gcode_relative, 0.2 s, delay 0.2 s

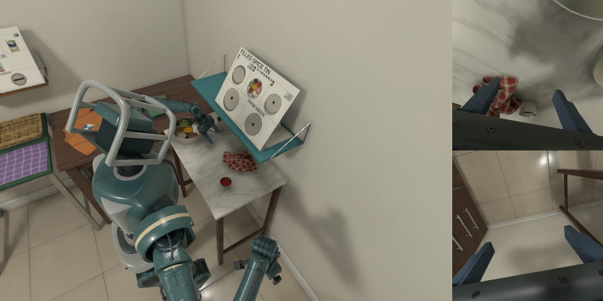R 302 -388 204, 17 0 -99, 0 100 0, 110. L 507 368 83, 34 -38 -86, 80 60 5, 82. Base. Camera 46 -544 1084, 35 58 -74, 86 -51 1

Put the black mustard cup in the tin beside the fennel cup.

T2 G91 G1 X38.2 Y-37.0 Z-4.7 A-5.2 B-3.2 C3.7 S81.9
